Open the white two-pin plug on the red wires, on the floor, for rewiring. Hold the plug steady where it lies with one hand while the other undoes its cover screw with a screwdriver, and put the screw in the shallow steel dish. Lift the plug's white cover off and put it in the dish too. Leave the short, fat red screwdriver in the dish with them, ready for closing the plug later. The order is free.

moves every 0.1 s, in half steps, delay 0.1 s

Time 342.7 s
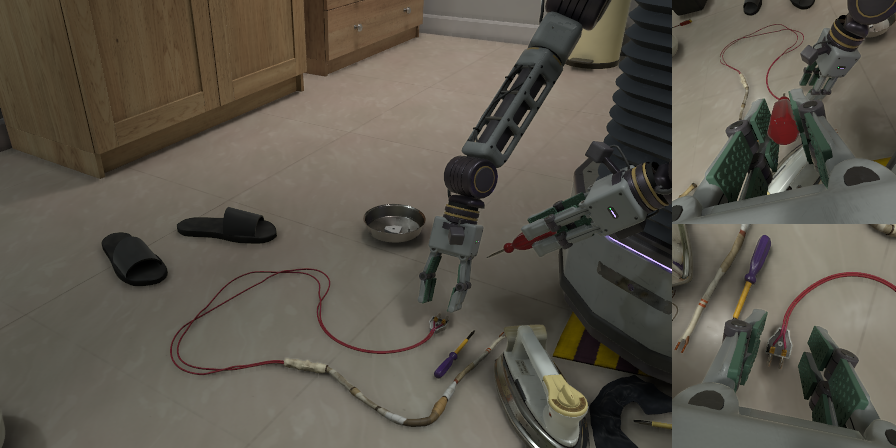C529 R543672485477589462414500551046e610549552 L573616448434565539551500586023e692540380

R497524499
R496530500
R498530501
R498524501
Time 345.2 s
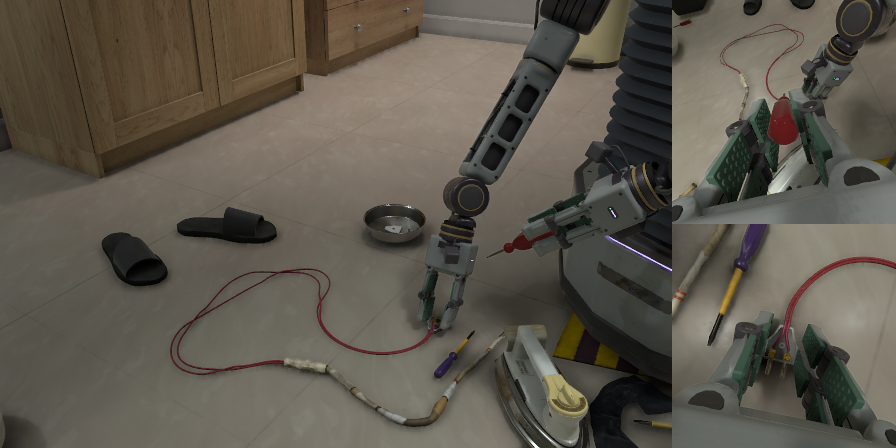C529 R542682484477589461414500551033e603547537 L573616448434565539551500586023e692540380

R486496492500504500500
R482494492499502503500
R481494490498502504500
R482494489
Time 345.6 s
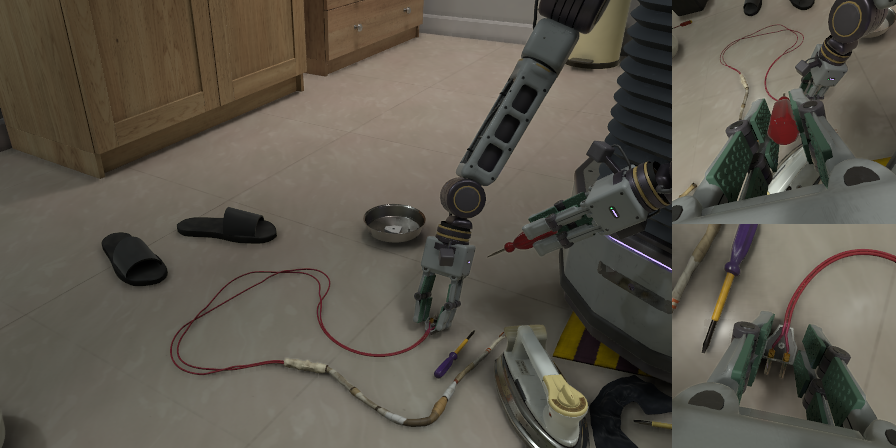C529 R540682483478590463416501554034e601546532 L573616448434564539551500586023e692540380

R487492489
R490492490493498508493
hold
L503494501
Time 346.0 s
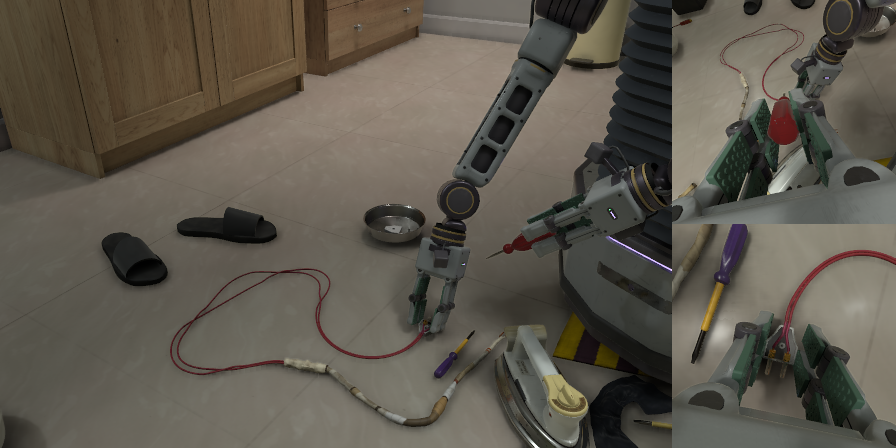C529 R538682482477590463416501555033e599545528 L572617448434565539551500586023e691540380

R504494500
hold
R501494502
hold
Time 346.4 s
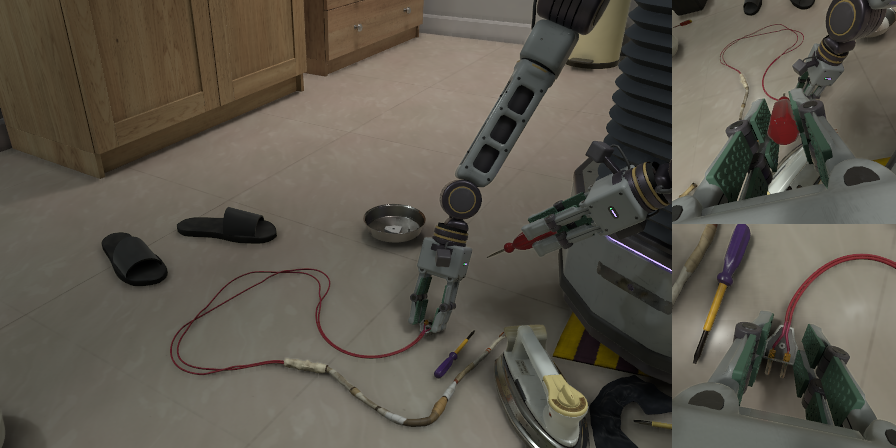C529 R538682482475589461416500554033e600546530 L573616448434565539551500586023e692540380

R500496500 L500498500
hold
hold
R500496500500500500513
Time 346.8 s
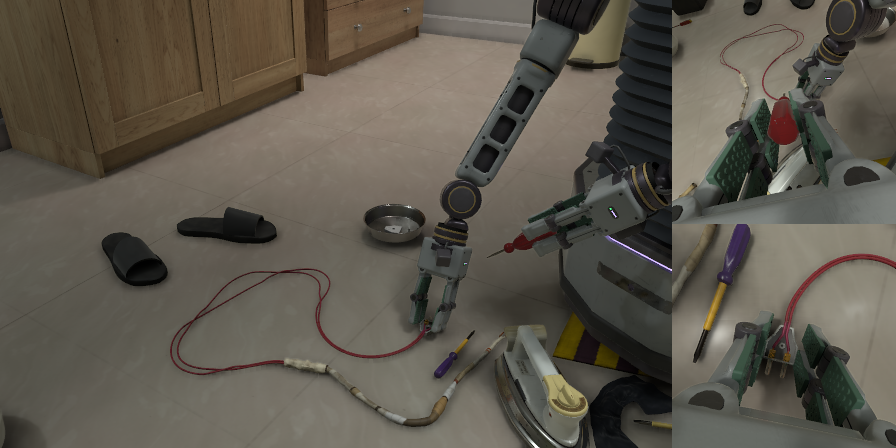C529 R538682482475589461416500554033e600545530 L573616448434565539551500586023e692540380

hold
hold
hold
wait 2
R498484501
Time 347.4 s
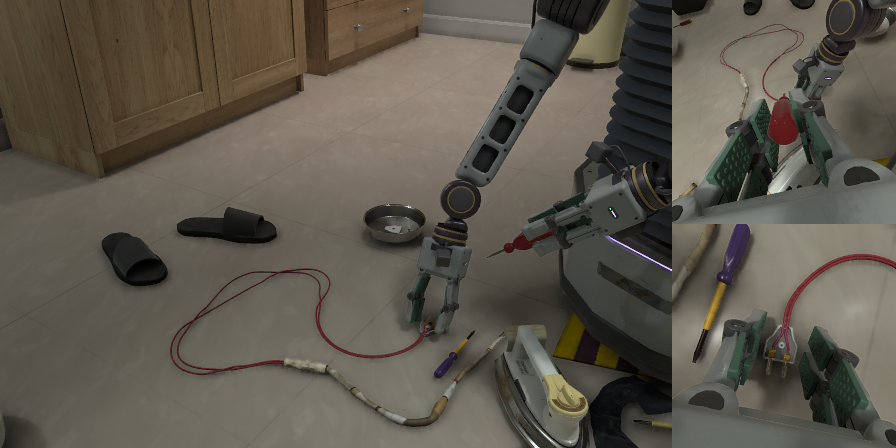C529 R538682482476589461416501554046e600545529 L573616448434565539551500586023e692540380

R500474500
R505464501
R506454499
R504456500
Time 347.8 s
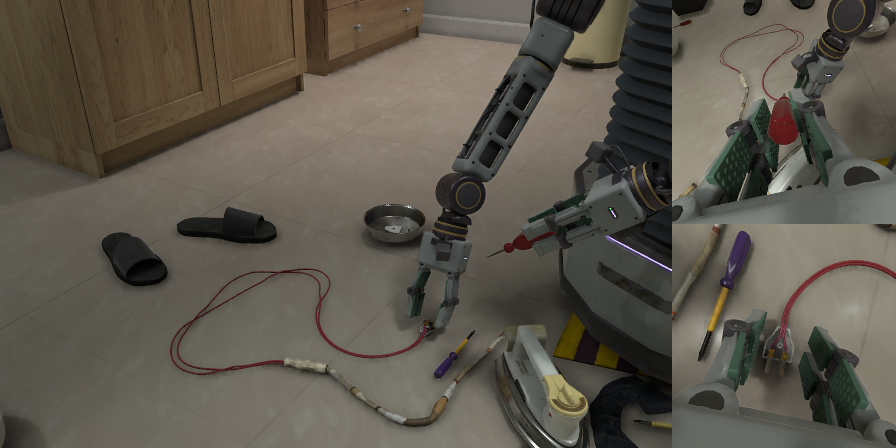C529 R538677482475589462416500554046e602547540 L573616448434565539551500586023e692540380

R503464501
R500476500
hold
hold
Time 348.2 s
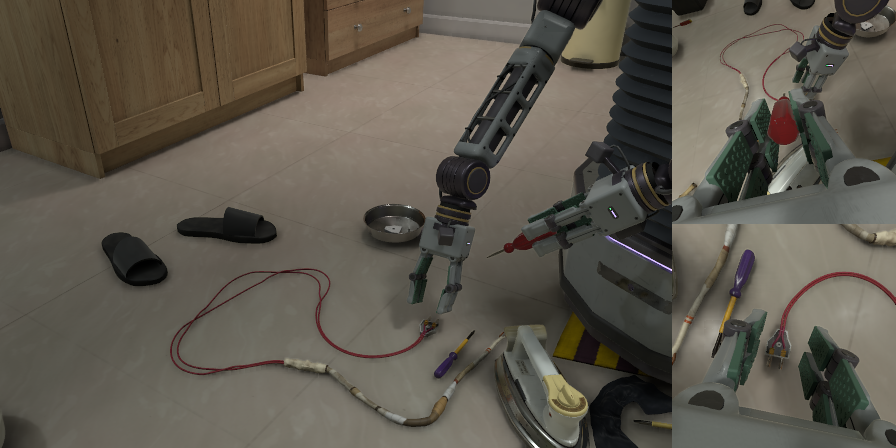C529 R538670482475589462416500554046e606547550 L573616448434565539551500586023e692540380

R503496501500500500507
R502490499501504497500
R502482499503510494500
R501468497506516490500
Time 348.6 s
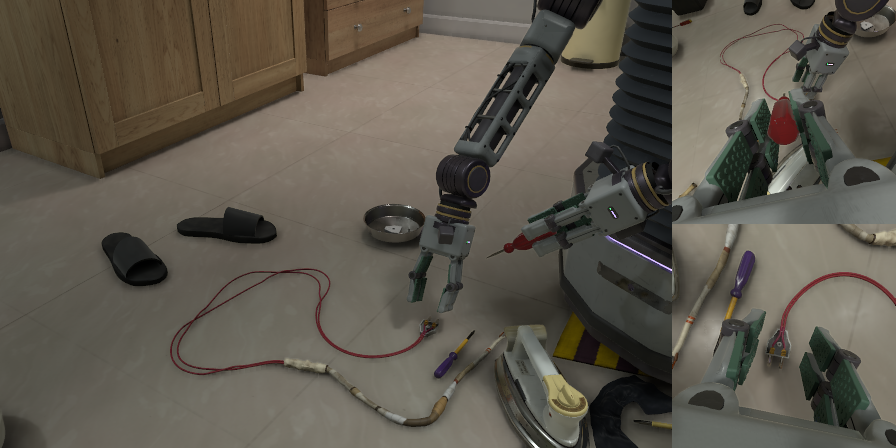C529 R538670482475589462416500554049e606547551 L573616448434565539551500586023e692540380

R502458499508522486500
R500452500509528483500
R499450498511530482500
R502450499511530482500
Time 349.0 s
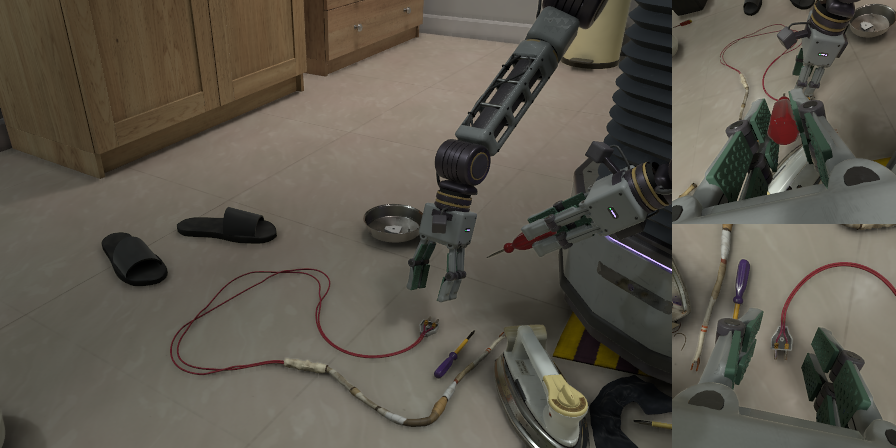C529 R538662482479593471427505568053e610548553 L573616448434565539551500586023e692540380

R502450499510528481500
R502448499510528481500
R499448498511530482500
R500448500511530482500
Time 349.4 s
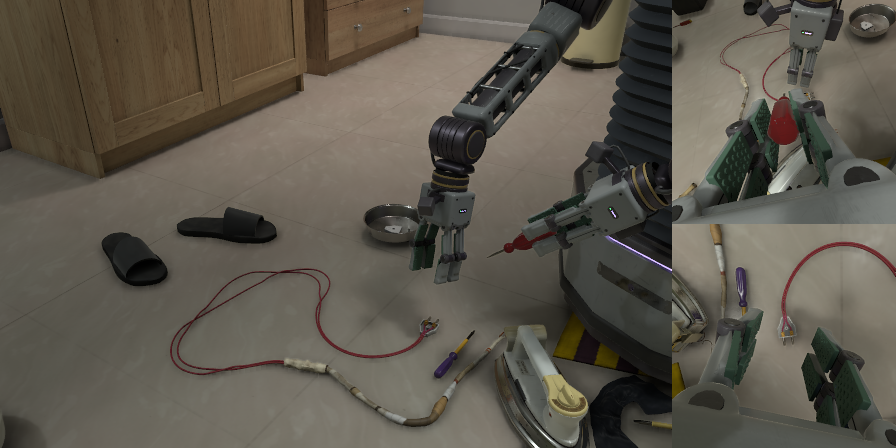C529 R538653482486597480442508581053e611548553 L573616448434565539551500586023e692540380

R501448497511528482500
R501448497510528481500
R502450496511530480500
R502450499511530480500
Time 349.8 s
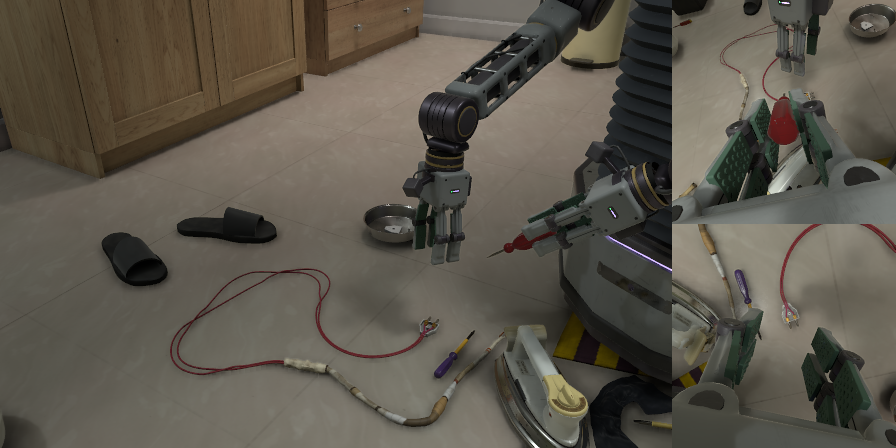C529 R538642482496599490462508592053e610549550 L573616448434565539551500586023e692540380

R502448496510528481500
R502450496510528481500
R505450493510528481500
R510454485505528481500
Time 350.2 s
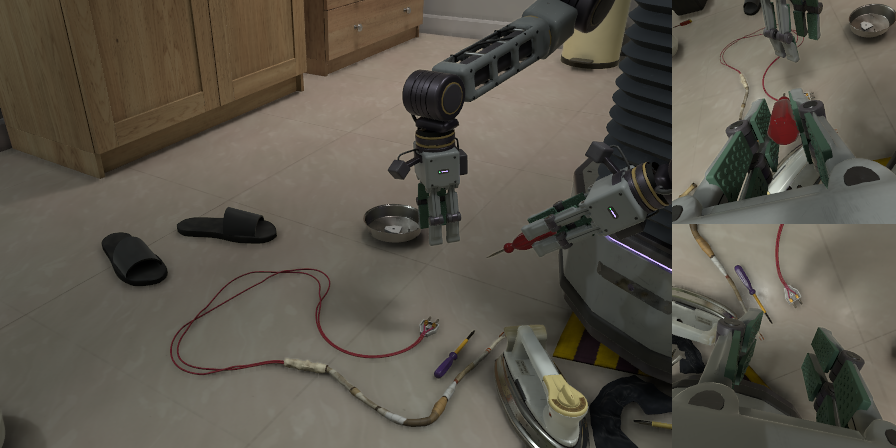C529 R539630482511599498487504599053e607548546 L573616448434565539551500586023e692540380

R518458476501528481500
R522462466497530479500
R527464459496530477500
R528466461497528479500
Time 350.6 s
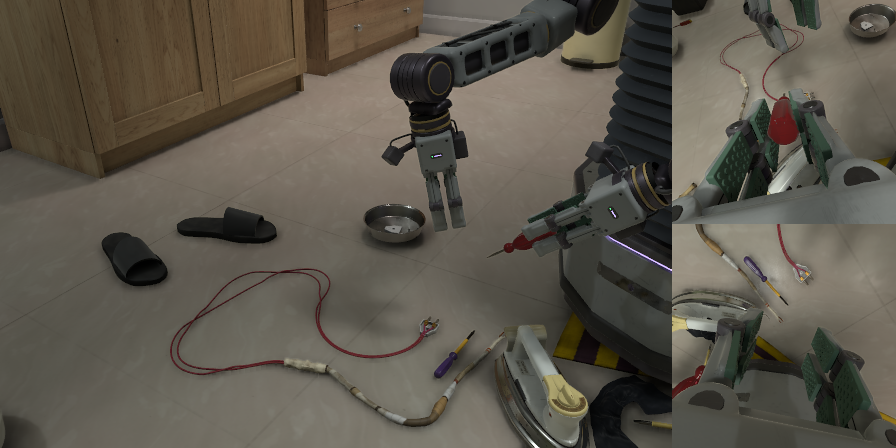C529 R541622478523597496507502600053e606548540 L573616448434565539551500586023e692540380

R527466459495528480500
R529464458494528481500
R529464458493528479500
R527466462495528480500
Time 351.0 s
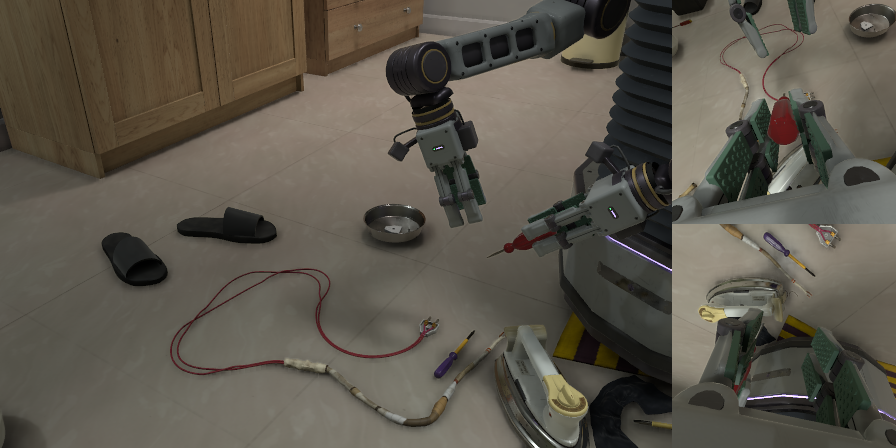C529 R548614468538591485531503595053e609549533 L573616448434565539551500586023e692540380

R523470464496526481500
R519476473497518486500
R512484481497512490500
R507490492
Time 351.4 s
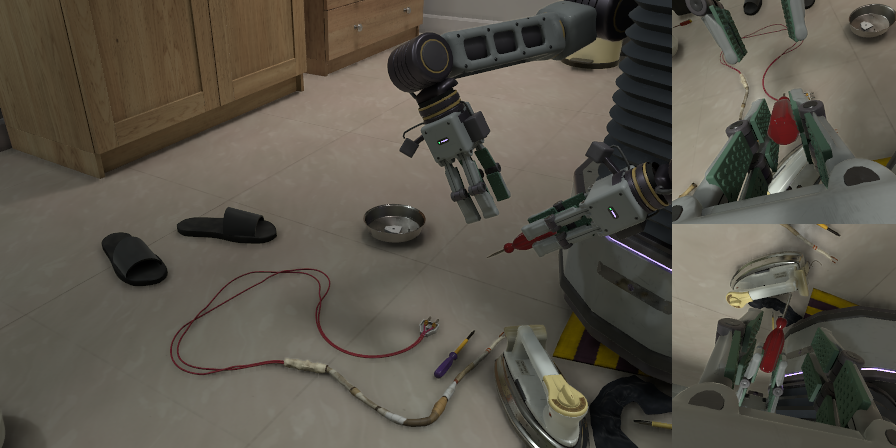C529 R553608460546585474548500588053e612549527 L573616448434565539551500586023e692540380

hold
R500498500500500500500
R500498500
R502498499
